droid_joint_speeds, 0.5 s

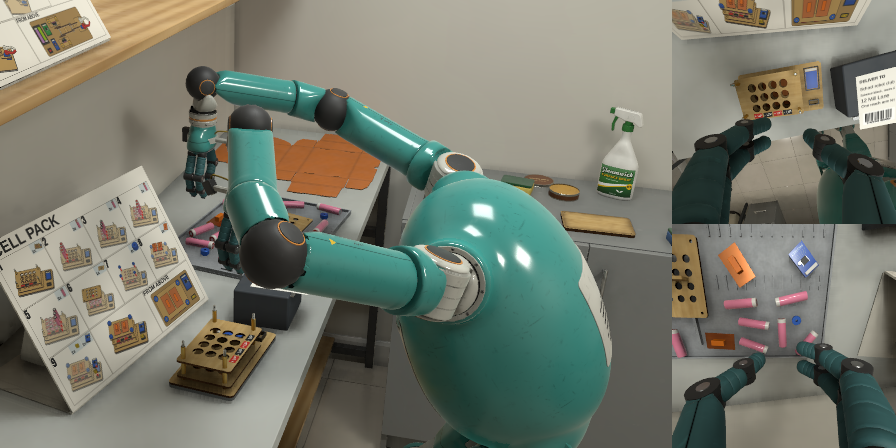R joints 127 54 -78 60 102 -101 -50, 631 -198 155, 1 1 -100, 7 100 1, 34, tips 0 -29 146, 12 22 147, -12 22 147. L joints 132 79 -68 115 -62 107 -36, 410 205 206, 2 6 -100, -29 -95 -7, 35, tips 0 30 146, 12 -22 147, -12 -22 147. Torso joints 381. Base. Camera 28 1426 858, 17 -90 -41, -98 -21 6

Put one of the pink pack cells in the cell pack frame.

[-0.06, -0.04, 0.00, -0.07, -0.04, 0.05, -0.06, 0.90, 0.000, 0.012, -0.003, 0.000, -0.008, -0.002, 0.000, -0.008, -0.002, -0.11, 0.17, 0.03, 0.01, -0.08, 0.03, -0.27, 0.90, 0.000, -0.012, -0.005, 0.000, 0.009, -0.004, 0.000, 0.009, -0.004, 0.000, 0.000, 0.000, 0.000]
